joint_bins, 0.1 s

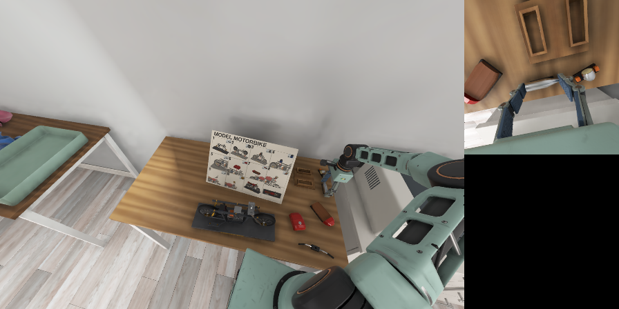R joints 39 75 43 78 -58 51 -82, 592 -132 27, 0 0 -100, 98 22 0, 80. Torso joints 450. Base. Camera -8 165 803, 60 25 -76, 38 -92 0

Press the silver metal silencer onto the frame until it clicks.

128 128 128 128 128 128 128 127 128 128 128 128
